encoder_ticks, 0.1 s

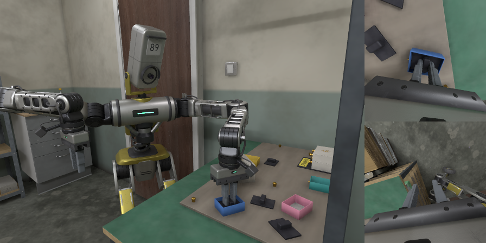R joints 136 65 -124 122 110 -88 115, 350 -270 155, 0 0 -100, -89 -45 0, 36. L joints 92 29 -98 72 94 -84 42, 545 174 40, 0 0 -100, 0 -100 0, 15. Torso joints 298. Base. Camera 1077 -160 434, -92 32 -21, 33 94 -3
3598,2782,635,3441,3301,1048,3355,36,3092,2382,936,2863,3114,1092,2525,15,298,0,0,2048

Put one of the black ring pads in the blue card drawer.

3598,2782,635,3441,3301,1048,3355,36,3081,2377,934,2856,3109,1101,2523,11,298,0,0,2048
